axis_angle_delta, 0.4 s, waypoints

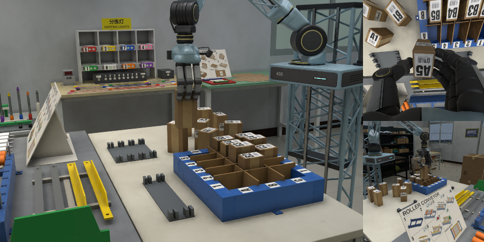R 725 -43 305, 0 -1 -100, 43 90 -1, 43, tips 0 -35 176, 30 32 178, 0 32 178, -30 32 178. Camera 1575 1032 548, -59 -77 -25, -79 61 -2

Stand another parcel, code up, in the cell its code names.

position: -1.5 6.2 -0.6; rotation: 0.02 0.00 1.00 7.5; gripper: 2.8; thumb: 0.0 0.8 -0.2; index: 0.0 -0.5 -0.1; middle: 0.0 -0.6 -0.1; ring: 0.0 -0.5 -0.1
